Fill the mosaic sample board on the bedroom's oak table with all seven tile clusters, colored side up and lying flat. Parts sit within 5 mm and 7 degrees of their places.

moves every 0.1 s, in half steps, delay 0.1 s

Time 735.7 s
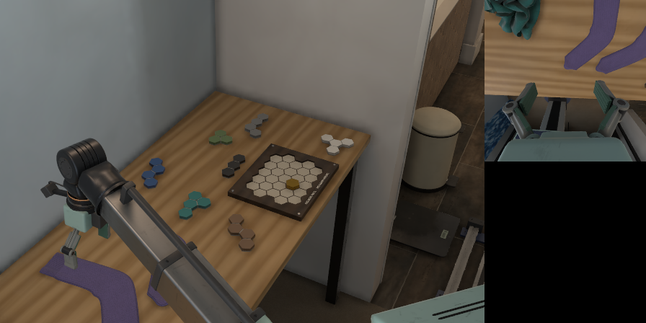C536 R421730483492600497544506589096e443682469

hold
R500496500
R500484500e500484500
R500468500e500468500
R500450500e502450502
R500438500e500438500
R500432500e500432500
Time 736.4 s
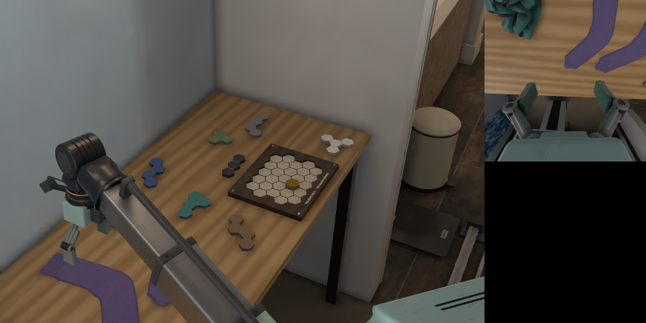C536 R421726483492600497544506589096e443678469

R500432500e502432502
R500436500e500436500
R500438500e500438500
R500438500e500438500
R500442500e500442500
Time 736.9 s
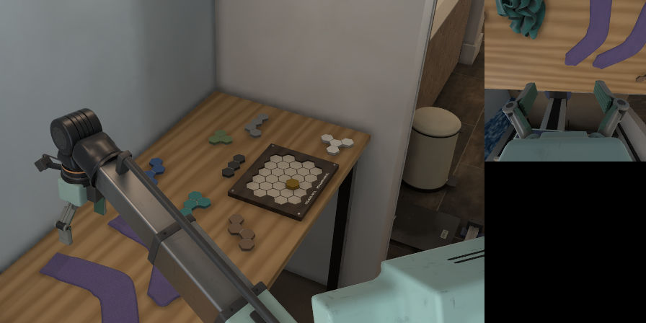C536 R421713483492600497544506589096e443665469

R500448500e500448500
R500452500e500452500
R500458500e500456500
R500468500e500466500
Re500482500
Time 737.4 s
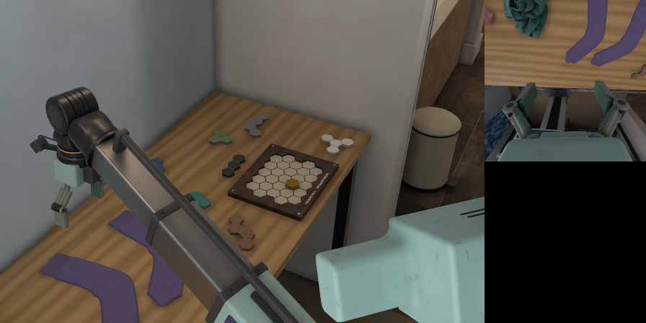C536 R421702483492600497544506589096e443654469

hold
hold
hold
hold
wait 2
B500497500
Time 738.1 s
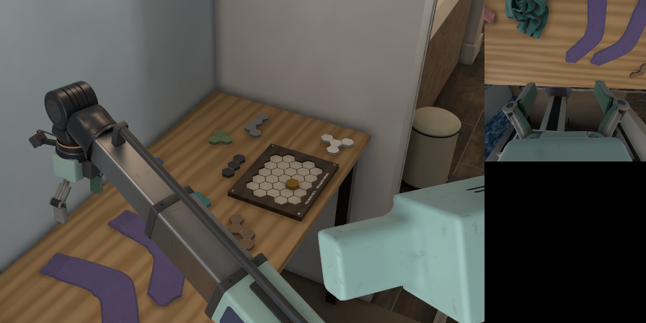C536 R421700483492600497544506589096e443652469

B500492500
B500486500
R502500502 B500479501
B500473501
B500467501
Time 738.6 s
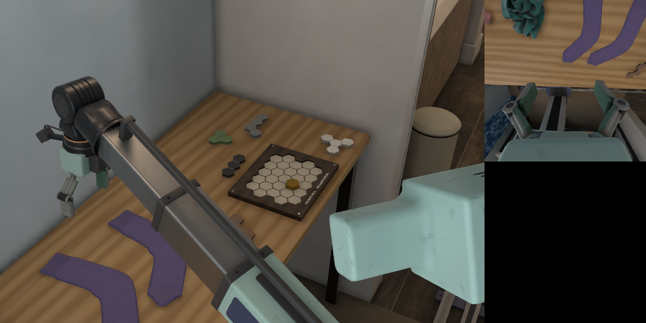C536 R424700489492600498544506589096e445652473

B500461500
B500456501
B500451501
B500446501
B500441501
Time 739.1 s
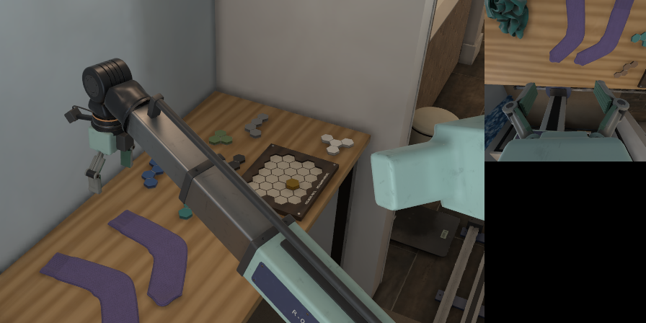C536 R434700508492600498544506590096e455652491

B500438502
B500434502
B500431502
B499428501
B499426501
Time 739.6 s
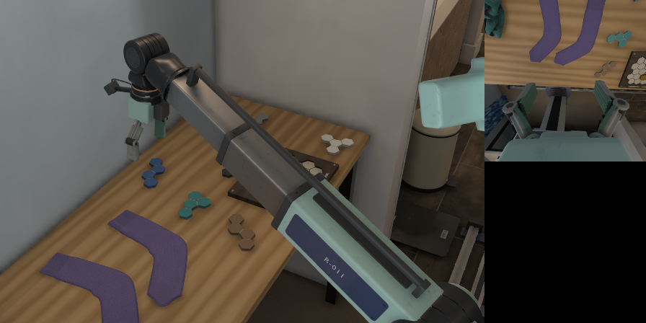C536 R450700537492600497544506590096e470652519

B500424502
B500423502
B499423502
B499423502
B499423502
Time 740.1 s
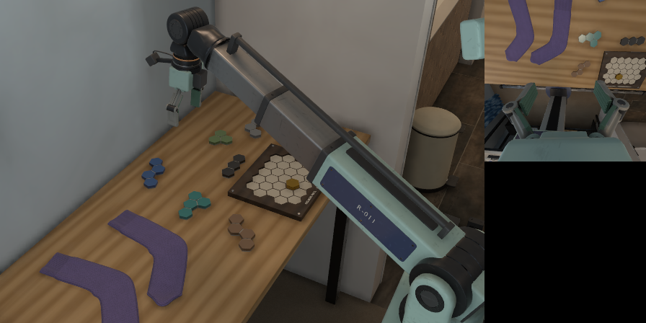C536 R468700570492600497543506590096e488652553

B499424501
B499426501
B499428502
B499430502
B498433501
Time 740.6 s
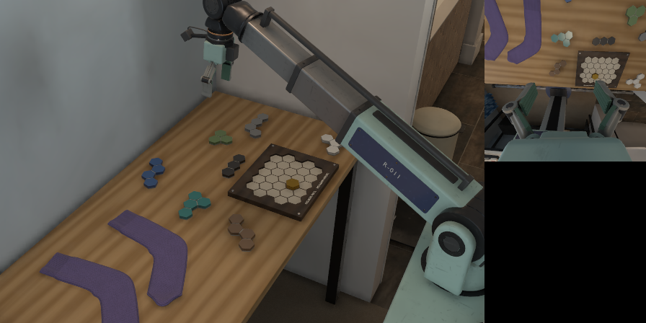C536 R486700603492600497542506590096e506652586

B498437501
B499441501
B499445502
B499450501
B499455501
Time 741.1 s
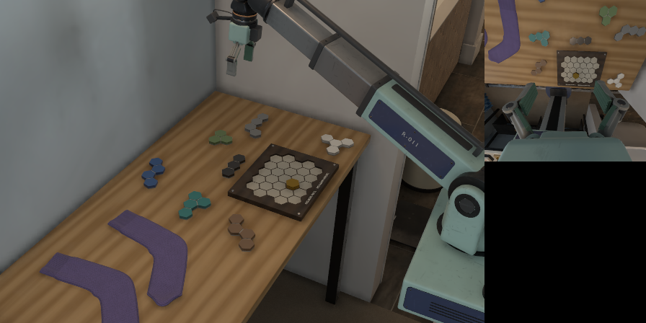C536 R500700630492600497542506591096e521652614

B499461501
B499466501
B499472501
B500478500
B500484500
